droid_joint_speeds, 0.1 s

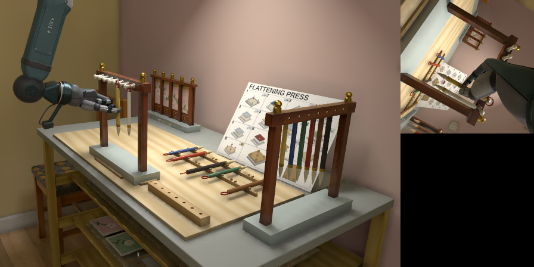R joints -24 58 141 -97 -79, 484 158 217, 93 -23 -27, 24 97 3, 0, tips 15 37 124, 16 58 125, 7 45 62. Torso joints 782. Base. Camera 535 -933 462, 17 95 -28, 98 -17 5

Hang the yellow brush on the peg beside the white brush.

[0.00, -0.02, -0.09, 0.12, 0.00, 1.00, 0.000, 0.000, 0.000, 0.000, 0.000, 0.000, 0.000, 0.000, 0.000, 0.000, 0.000, 0.000, 0.00]
